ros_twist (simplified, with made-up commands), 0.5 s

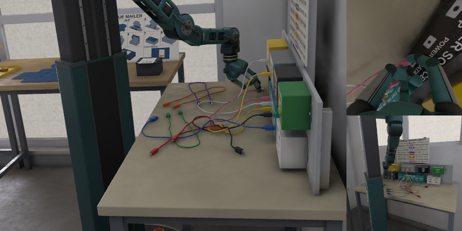R 174 554 41, 53 41 -75, 59 46 67, 26, tips 0 29 107, 14 8 150, -17 10 152. Base. Camera 1245 -815 554, -72 62 -33, 67 74 -7

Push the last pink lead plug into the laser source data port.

twist: {linear: {x: 0.020, y: 0.004, z: 0.002}, angular: {x: 0.01, y: -0.02, z: 0.00}}
gripper: {position: 0.012}
thumb: {thumb_x: 0.000, thumb_y: 0.000, thumb_z: 0.000}
index: {index_x: 0.000, index_y: 0.000, index_z: 0.000}
middle: {middle_x: 0.000, middle_y: 0.000, middle_z: 0.000}
cmd_vel: {linear: {x: 0.000, y: 0.000}, angular: {z: 0.000}}
